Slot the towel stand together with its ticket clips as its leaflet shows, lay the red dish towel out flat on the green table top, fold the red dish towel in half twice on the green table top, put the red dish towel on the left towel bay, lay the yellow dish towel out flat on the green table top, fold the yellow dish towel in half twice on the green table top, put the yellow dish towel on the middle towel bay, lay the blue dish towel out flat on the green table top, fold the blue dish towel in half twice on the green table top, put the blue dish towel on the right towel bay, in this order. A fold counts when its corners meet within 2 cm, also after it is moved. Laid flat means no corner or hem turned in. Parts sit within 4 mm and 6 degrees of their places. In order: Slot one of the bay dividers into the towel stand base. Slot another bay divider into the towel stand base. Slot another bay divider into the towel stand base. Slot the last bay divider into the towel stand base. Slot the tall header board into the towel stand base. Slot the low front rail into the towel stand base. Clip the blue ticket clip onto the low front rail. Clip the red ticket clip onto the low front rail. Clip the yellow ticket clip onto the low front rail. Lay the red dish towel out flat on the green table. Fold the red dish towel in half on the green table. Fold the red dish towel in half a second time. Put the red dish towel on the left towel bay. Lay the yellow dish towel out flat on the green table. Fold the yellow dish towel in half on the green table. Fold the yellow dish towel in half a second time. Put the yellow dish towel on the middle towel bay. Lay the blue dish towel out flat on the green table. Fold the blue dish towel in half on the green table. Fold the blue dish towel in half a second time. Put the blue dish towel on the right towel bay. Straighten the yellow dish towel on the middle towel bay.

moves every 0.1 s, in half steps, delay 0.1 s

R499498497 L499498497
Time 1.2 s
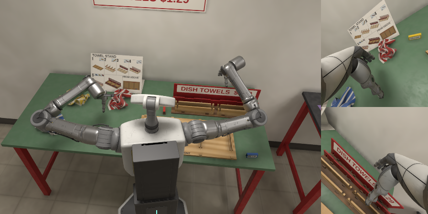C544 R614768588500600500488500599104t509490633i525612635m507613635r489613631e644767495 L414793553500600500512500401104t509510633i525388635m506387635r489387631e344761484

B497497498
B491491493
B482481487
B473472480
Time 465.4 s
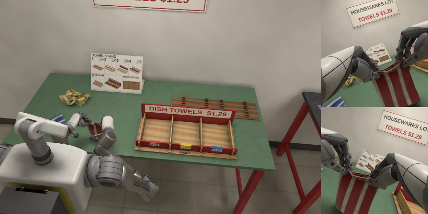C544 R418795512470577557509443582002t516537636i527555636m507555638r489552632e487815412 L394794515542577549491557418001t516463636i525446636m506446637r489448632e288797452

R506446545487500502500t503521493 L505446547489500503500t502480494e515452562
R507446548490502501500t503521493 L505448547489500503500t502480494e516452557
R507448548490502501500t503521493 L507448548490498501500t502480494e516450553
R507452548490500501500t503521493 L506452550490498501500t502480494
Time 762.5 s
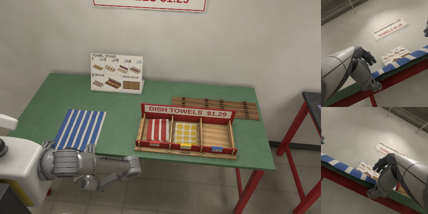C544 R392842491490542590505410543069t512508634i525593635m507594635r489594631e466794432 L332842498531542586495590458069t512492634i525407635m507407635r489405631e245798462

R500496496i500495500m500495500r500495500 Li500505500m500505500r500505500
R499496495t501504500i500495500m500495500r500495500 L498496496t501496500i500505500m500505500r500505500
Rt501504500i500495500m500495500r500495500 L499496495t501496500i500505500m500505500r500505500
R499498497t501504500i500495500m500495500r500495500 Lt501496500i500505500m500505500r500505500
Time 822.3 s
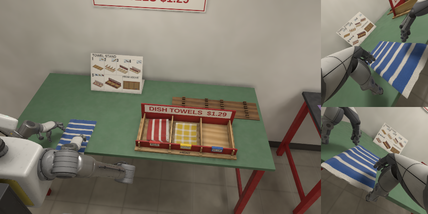C544 R376831491495597525511476596091t510498634i525604635m506605635r489605632e458804428 L336826512507599513448515416091t510502634i525395636m507395635r489395631e239742493

R507508479515498502500e516500468 L486512448515476490500
R505510480520498502500e514502464 L493518448519480488500
R505514480522498501500e513502461 L498524448522484485500
R503514479522498501500e511502460 L499526449524486482500
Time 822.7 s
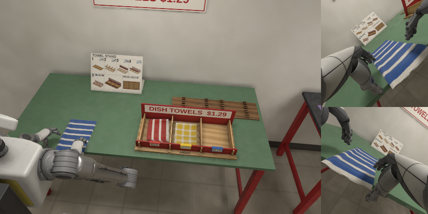C544 R378833487494593537510464593091t510498634i525604635m506605635r489605632e462804421 L334829502512596526465529411091t510502634i525395636m507395635r489395631e238757489

R501516478524498502500e509500464 L499528449526486483500
R501516478524498502500 L499530449526486483500
R503516479524498502500 L502530453527486481500e522586457
R501516482525498501500 L503530455528488484500
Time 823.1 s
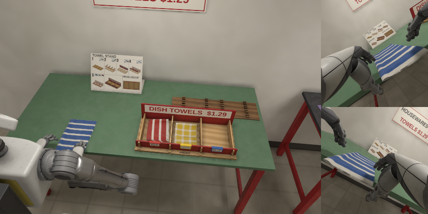C544 R378836483492585553510448585091t510498634i525604635m506605635r489605632e464804413 L334833493521587546480549415091t510502634i525395636m507395635r489395631e240776480

R500516488528496500500 L505526464529492486500e518572453
R498516492530496501500 L507524476530496487500e508564445
R495516497531498499500 L507520488533500491500e505552447
R495516501533498498500 L507518495534502492500e505544455
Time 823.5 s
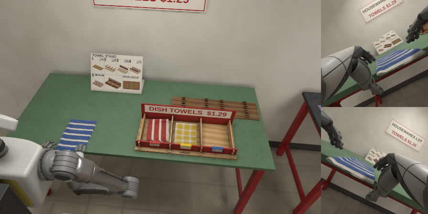C544 R378839482490571569508431572091t510498634i525604635m506605635r489605632e464805408 L335838487526572565491568428091t510502634i525395636m507395635r489395631e244792469

R495516504533498498500 L506518501533502494500e507536463
R494516506532496497500 L507518504532502493500e513530473
R496512511527496497500 L507514508526502494500e512522479
R497510517522498499500 L507508516521502496500e506518481
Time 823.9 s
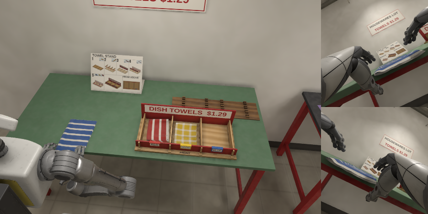C544 R377841484490553584506416553091t510498634i525604635m506605635r489605632e461808409 L337841488530553580494584447091t510502634i525395636m507395635r489395631e246800461

R500504523514500499500 L506504522515502497500
R500500528510500499500 L506502526510502499500
R502498529507500500500 L506500529507500500500
R503498527504500500500 L506498526
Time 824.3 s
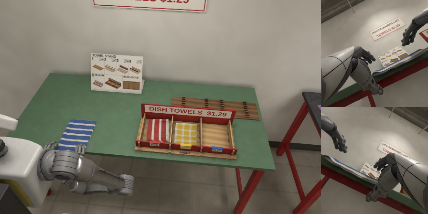C544 R377842489490543590505410544091t510498634i525604635m506605635r489605632e458809413 L338842494531544584494590456091t510502634i525395636m507395635r489395631e248802459

R502498520503500499500 L503498518503500499500
R500500512 L501498510
L501498503
L500498500
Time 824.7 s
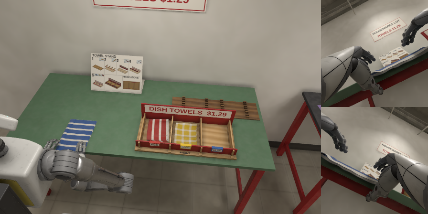C544 R377842494490542590505410542091t510498634i525604635m506605635r489605632e457809416 L339842498531542585495590458091t510502634i525395636m507395635r489395631e249802461

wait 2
R499498497t500503500i500495500m500496500r500497500 Lt500497500i500502500m500504500r500503500
R499496497502500501500t501504500i500494500m500495500r500496500 L500498496503500499500t501496500i500504500m500505500r500505500
R500496496i500494500m500495500r500496500 Lm500505500
Rt501504500i500494500m500495500r500496500 L500498496t501496500i500504500m500505500r500505500
R499498497t501504500i500494500m500495500r500496500 Lt501496500i500504500m500505500r500505500
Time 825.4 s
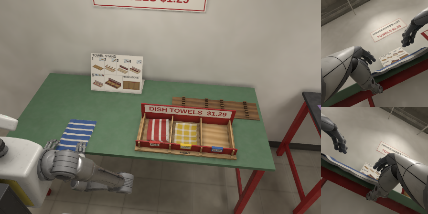C544 R377842493489541591505409542082t511501634i525598635m506600635r489601632e457809416 L339842498531541586495591458083t511499634i525399636m507400635r489399631e249802461

R498498496t501504500i500494500m500495500r500496500 L499498497t501496500m500505500r500505500
R499496495t501504500i500494500m500495500r500496500 L498496496t501496500i500504500m500505500r500505500
Rt501504500i500494500m500495500r500496500 L499496495t501496500i500504500m500505500r500505500
Rt501504500i500495500m500495500r500495500 Lt501496500m500505500r500505500
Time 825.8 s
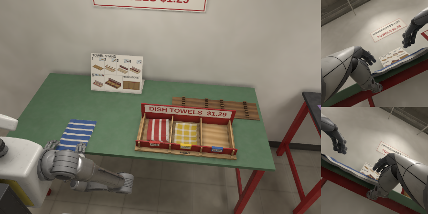C544 R377842493489541591505409542071t511506634i525591635m506594635r489597632e457809416 L339841497531541586495591458073t511494634i525403636m506406635r489405631e249802461

R499498497t501504500i500495500m500495500r500495500 Lt501496500i500504500m500505500r500505500
R500496496t501505500i500495500m500495500r500495500 L499498497t501496500i500504500m500505500r500505500
Rt501505500i500495500m500495500r500495500 L500496496t501495500i500504500m500505500r500505500
R500498496t501505500i500495500m500495500r500495500 Lt501495500i500504500m500505500r500505500
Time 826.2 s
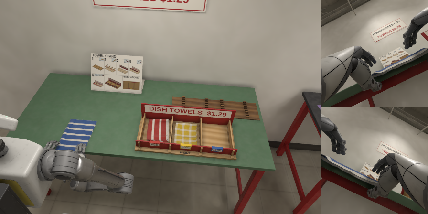C544 R377841492489541591505409542060t512511634i525585635m506588635r489591632e457809415 L339841497531541586495591458063t512490634i525408636m506412635r489411631e249802461

R498498496t501504500i500496500m500495500r500495500 L499498497t501496500i500504500m500505500r500505500
R498498496t501504500i500496500m500495500r500495500 L499498497t501496500i500505500m500505500r500505500
R499496497t501504500i500496500m500495500r500495500 L500498496t501496500i500505500m500505500r500505500
R500496496t501504500i500496500m500495500r500495500 L500498496t501496500i500505500m500505500r500505500
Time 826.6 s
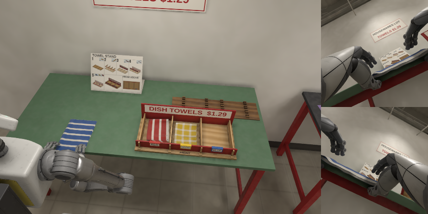C544 R376841492489541591505409542048t513516634i525579635m506582635r489585632e457809415 L339841496531541586495591458052t513484634i525413636m506418635r489417631e249802460

Rt501504500i500496500m500495500r500495500 Lt501496500i500505500m500505500r500505500
R500498496t501504500i500496500m500495500r500494500 L498496496t501496500i500506500m500505500r500505500
Rt501504500i500496500m500495500r500494500 Lt501496500i500506500m500505500r500505500
R499496497t501504500i500496500m500495500r500494500 L500498496t501496500i500506500m500505500r500505500
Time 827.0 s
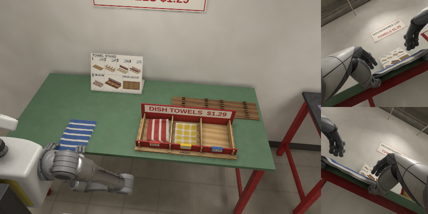C544 R377841491489541591505409542038t514521634i525574635m506576635r489578632e457809415 L339840496531541586495591458041t514480634i525420636m506424635r489424631e248802460

R499496497t501504500i500496500m500495500r500494500 Lt501496500i500506500m500505500r500505500
R500498496t501504500i500496500m500495500r500494500 L500498496t501496500i500506499m500505500r500505500
R499498495t501504500i500496500m500495500r500494500 Lt501496500i500506499m500505500r500505500
Rt501504500i500496500m500495500r500494500 L499496497t501496500i500506500m500505500r500505500
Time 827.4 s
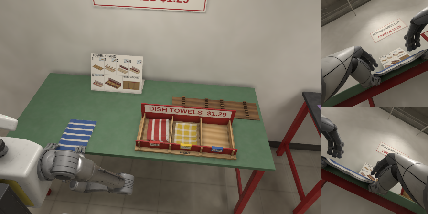C544 R377840491489541590505409542028t514526634i525569635m506570635r489571632e457809415 L339840495531541586495591458030t514475634i525427636m506430635r489430631e248802460

R499496497t501504500i500496500m500495500r500494500 L499496497t501496500m500505500r500505500
R499496497t501504500i500496500m500495500r500494500 Lt501496500i500504500m500505500r500505500
R500496496t501504500i500496500m500495500r500494500 L500498496t501496500i500505500m500505500r500505500
Rt501504500i500495500m500495500r500494500 Lt501496501i500505500m500505500r500505500
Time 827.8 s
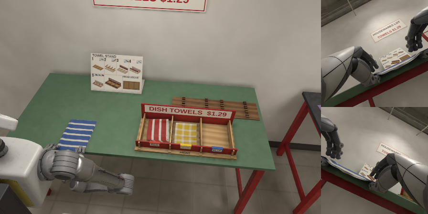C544 R376840491489541590505409542018t515530634i525564635m506563635r489563632e457809414 L339840495531541586495591458019t515470634i525433635m506436635r489436631e248802460

R499498497t501504500i500495500m500495500r500494500 L500496496t501496500i500505500m500505500r500505500
R499498497t501504501i500495500m500495500r500494500 Lt501496500i500505500m500505500r500505500
Rt501504501i500495500m500495500r500494499 Lt501495500i500505500m500505500r500505500
Rt501505500i500495500m500495500r500495499 Li500505500m500505500r500506500
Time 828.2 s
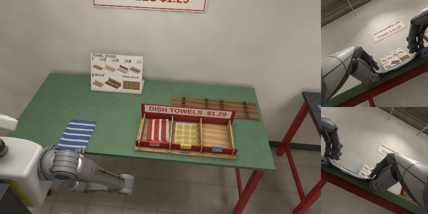C544 R376840490489541591505409542007t516535634i525559635m506557636r489556632e457809414 L339840495531541586495591458008t516466634i525439636m506443636r489442632e248802460

Rt501506500i500495500m500495500 Lt501496501i500506500m500505500r500505500
Rt501507500i500495499 Lt501495500i500506499
Rr500499500 Lt501493500i500506499
Rt501508498i499496499m500496498 Lt502491499
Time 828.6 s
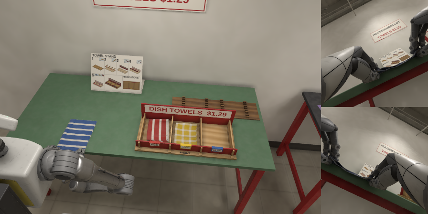C544 R376840490489541591505409542001t516537636i525554636m506554637r489552631e458809414 L339840495531541586495591459001t516463635i525445636m507446637r489448632e248802460

Rt502515495i498492497m500494496 Lt501492498i499503499m500505498
Rt503522492i497488495m500492495 Lt502484495i498507497m500507496
Rt503524492m499491496 Lt503477492i497510496m499509495
Rt503523492i496488495 Lt503476492i497511496
Rt503523492 Lt503476492
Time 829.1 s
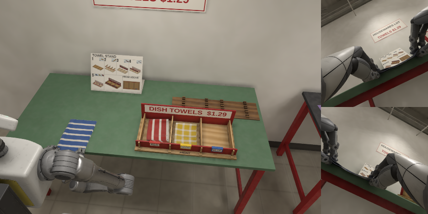C544 R376840490489541591505409542000t516538635i526553635m507555637r489552631e458809414 L339840495531541586495591459000t516462636i525448635m507445637r489448632e248802460

Rt503523492 Lt503477492
Rt503523492m500491495 Lt503477492
R500496500t503523492 L498496499498498499500t503477492
R499490502498500499500t503523492 L500492500t503478492
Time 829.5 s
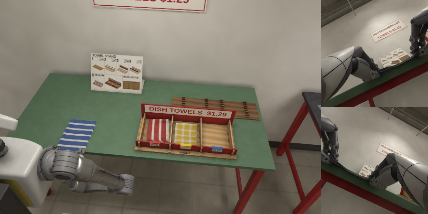C544 R376840490489541591505409542000t516538635i524553636m506554637r489551631e458809414 L339840495531541586495591458000t517461636i526447635m506445637r489448632e248802460

R500480504496500500500t503523492 L500482504496500500500t503478492
R502472508493500500500t503523492e514488512 L501472510493500500500t503478492e492482518
R503462518490500501500t503523492 L502460520490500501500t502480493i497510496e488474525
R503456527483500502500t503523492 L502456529482500503500t502485495i498507497m500505497e481468526
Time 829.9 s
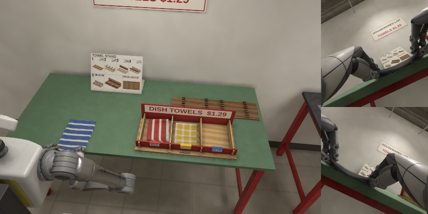C544 R377835492490545589505411546000t516538635i524554636m507554637r489551631e459807415 L339835496531545584495589454000t517460635i526447635m506447636r489448632e247800461

R505450535476500502500t503523492 L504452537475500504500t501488497i498506498m500505498e479462529
R507450541470500504500t503523492 L505452540470500504500t501488497e479458532
R506454545468500504500t503523492 L506454545468500503500t502487496e483454534
R507458548468500504500t503523492 L507460548466500503500t502485495i497508497e486454533
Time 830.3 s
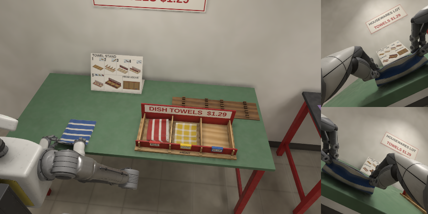C544 R378827499489559580506420560000t516538635i524554636m507554637r489551631e464803419 L340828503529559575493580440000t517460636i526446636m507447637r489448632e242793468

R507464548467500506500t503523492 L507464548465500505500t502483494i497509496m499506496e489452535
R507468548465502505500t503523492 L505468547468500504500t502482493i497510496m499507496e494452535
R507472548466502503500t503523492 L505472547468500504500t502480493i497511496e495450536
R507476548466500503500t503523492 L505476547465500505500t502479492i497512495e498448536
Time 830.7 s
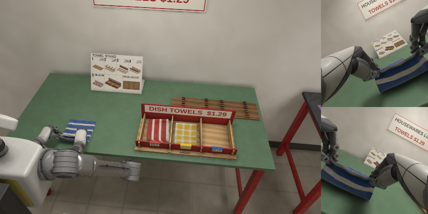C544 R379820510486579560509441580000t516538635i524554636m507554637r489551631e466797428 L341820514527579555491559420000t517459635i525446636m506447636r489448632e240782475

R507482548466500503500t503523492 L507482548465500505500t502479492e501446538
R509488549466500503500t503523492 L508488551466500503500t503478492e505446535
R509494549465500505500t503523492 L508494551466500503500t503478492e508448534
R509498549465502505500t503523492 L506498550465500505500t503478492e512448535
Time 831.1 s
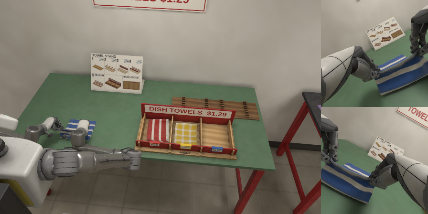C544 R380818520484591538510464593000t516538635i524554636m507554637r489551631e467789440 L343818525525591532490536407000t517460635i526448635m506447636r489448632e239771483

R508502551466502503500t503523492 L506502550467500506500t503478492e517448535
R508504551466500503500t503523492 L506504550467500506500t503478492
R510510552465500505500t503523492 L507510552465498505500t503478492
R510518552465500505500t503523492 L507516552466498503500t503478492
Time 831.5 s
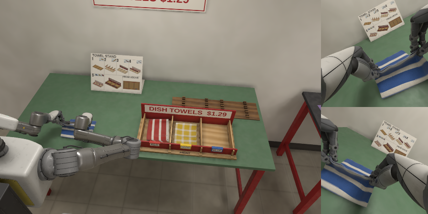C544 R382819529482597516511486598000t516538635i524554636m507554637r489551631e466779452 L344819534522597511489514402000t517460635i526448635m506447636r489448632e242760490

R507522552468500504500t503523492 L507522552468500504500t503478492
R508522551470500504500t503522492 L508524551469500505500t503478492e543466529
R508522546472502505500t503522492 L505522547472500505500t503478492e544468528
R508520539477502503500t503522492 L505518540476500502500t503478492e543480522
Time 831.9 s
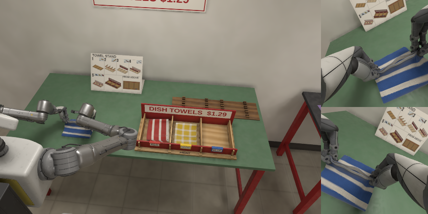C544 R383825541478597489511514598000t516538635i524554636m507554637r489551631e461772462 L345825546519597484489485402000t517460635i526448635m506447636r489448632e250753496

R505516531483500502500t503522492 L503516532481500501500t503478492e538488517
R504514525486500501500t503522492 L504514525487498502500t503478492
R502514524487500502500t503522492 L503514523489500503500t503478492
R505514524488500500500t503522492 L501516522489500503500t503478492
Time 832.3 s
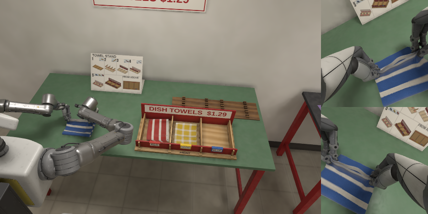C544 R384829548477594475511528595000t516539635i524554636m507555637r489551631e455769469 L346829552518594470489472405000t517460635i526448635m506447636r489448632e257749500

R503512523490500501500t503522492 L501514522489500503500t502480493i497509496
R502512520490500501500t503522492 L502512520490500501500t502482494i497508497m500506497
R501508514493500500500t503522492 L503508515493500500500t502487496i498505498m500504498
R502504508496500500500t503522492 L502504508t501488496
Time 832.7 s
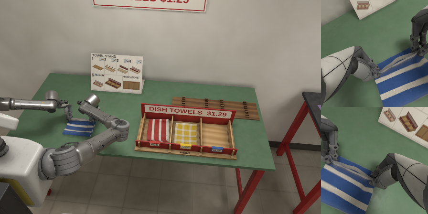C544 R385832553475591467510536593000t516539635i524554636m507555637r489551631e449768473 L347832557517591462489464407000t517460635i526448635m506447636r489448632e264749502

R501502503t503522492 L501500503499500502500t501488496
Rt503522492 Lt501488496
Rt503522492 Lt502487496
Rt503522492 Lt502487496
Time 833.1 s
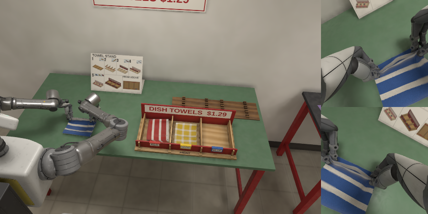C544 R385832554476591466510537592000t516539635i524554636m507555637r489551631e447767474 L347833558516591461489462408000t517461635i526448635m506448636r489448632e266749503

Rt503522492 Lt502487496
Rt503522492 Lt502487496
Rt503522492 Lt502487496
Rt503522492 Lt502487496
R500498500t503522492 L498498499t502487496
R501498503500502500500t503522492 Lt502487496
R501498503t503522492 Lt502487496
R501498503t503522492 Lt502487496
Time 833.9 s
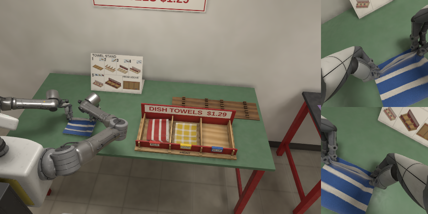C544 R385833554475591466511537592000t516539635i524554636m507555637r489551631e447767474 L347833558516591461490463408000t517461635i526448635m506448636r489448632e266750503

Rt503522492 Lt502487496
Rt503522492 Lt502487496
Rt503522492 Lt502487496
Rt503522492 Lt502487496
Rt503522492 Lt502487496
Rt502521493i498489496m499492496r500501500 Lt501488497i498504499m500503499r500499500
R500498500499500502500t500506498i501504501m500507500r499515503 Lt499502500i501490503m501489502r499486503
Rt496479500i502531503m500527501r499535503 L500498500t496524501i502468504m501467503r499466503
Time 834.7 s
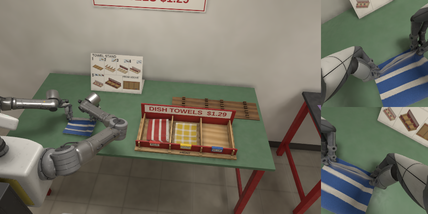C544 R385833555475591466511537592000t516539635i524553636m507555637r489551631e447767475 L347833558516591461490463408000t517461635i525448635m506448636r489448632e266750503

Rt494465499i502543501m500545498r500545500 Lt494538499i501455500m500458500r500455500
R500496500t494462499i501540500r501533498 L500496500t494535498i501463498r501467498
Ri498522497m499521498 Li498478496
Ri498512497m499507499r500508498 L500496500i498491497m500490498r500492498
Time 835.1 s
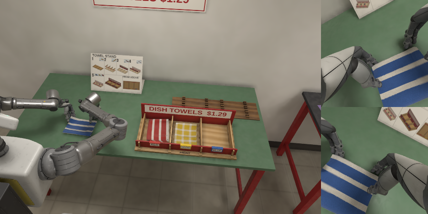C544 R385833555475590466511538592067t512510635i526590638m507594636r489594633e446767475 L347833559516591461490462408068t512492635i527408638m507408637r489406633e267750503

R500498500
Ri500503499 L503498499
Rr500501500 L500498500
R500498500 L500498500
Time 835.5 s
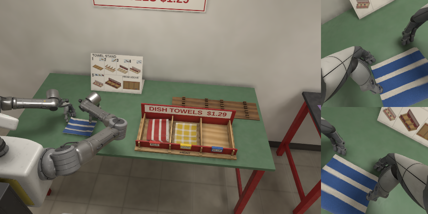C544 R385832556475590466511538592086t510500634i525602636m506601636r489602631e446767475 L347833559516591461489462408084t510499634i525399635m507399635r489398631e267749503

Rt500501500 L500496500
R500496500
R500496500 L500496500
L500498500
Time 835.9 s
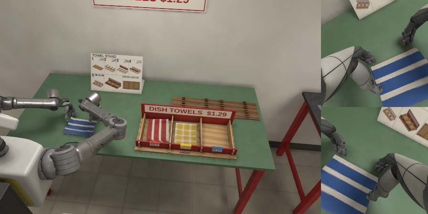C544 R385832556475590466511538592085t510500634i525602636m506601636r489602631e446767475 L347832559516591461489462408085t510500634i525399635m507398635r489398631e267749503

R498498499 L500498500
R500498500 L500498500
hold
R500496500 L500496500
